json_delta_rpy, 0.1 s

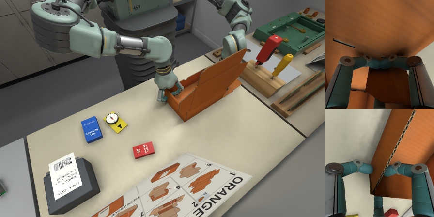R 469 -104 28, 15 12 -98, 99 -10 14, 24, tips 0 -23 128, 12 7 127, -22 8 128. L 551 90 1, 12 -22 -97, 53 84 -13, 1, tips 0 7 128, 6 -2 128, -10 -7 131. Base. Camera 808 -365 578, -46 30 -84, 54 84 1

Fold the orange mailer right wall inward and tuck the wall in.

{"right": {"position": {"x": -1.1, "y": -1.5, "z": -0.6}, "rotation": {"roll": -0.2, "pitch": 0.3, "yaw": 0.1}, "grip": 0.07, "thumb": {"thumb_x": 0.0, "thumb_y": 1.9, "thumb_z": -0.7}, "index": {"index_x": -2.8, "index_y": -1.9, "index_z": -2.6}, "middle": {"middle_x": 1.8, "middle_y": -1.1, "middle_z": -1.2}}, "left": {"grip": 0.03}}
